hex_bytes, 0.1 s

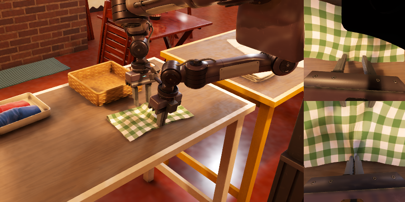R 61 651 980, -11 99 12, 76 0 65, 3. L -9 628 1089, 7 99 -11, -83 0 -55, 42. Base. Camera 666, 2 50 87, 100 -4 0

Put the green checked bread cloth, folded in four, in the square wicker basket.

800800800800800800F698058078398007E48109DC800800800
